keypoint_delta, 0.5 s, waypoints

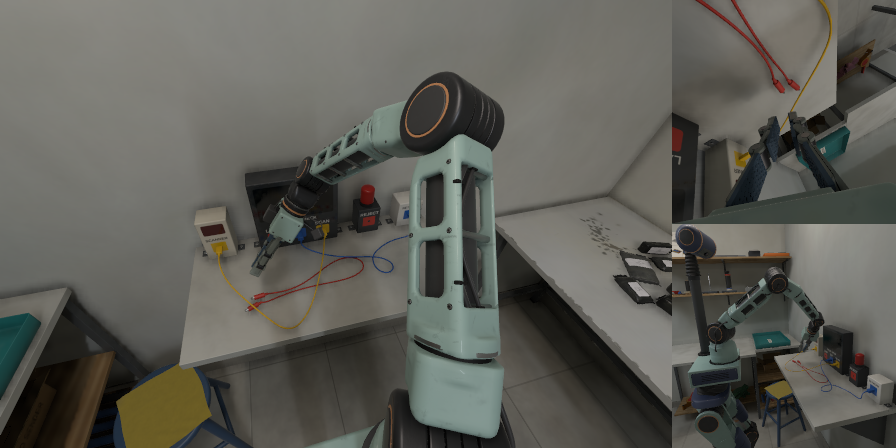R -200 579 477, -54 80 -27, 11 -25 -96, 18. Base. Camera 681, 0 67 74, 100 0 0

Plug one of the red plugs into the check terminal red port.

R494515465542524534561543536 B500500500
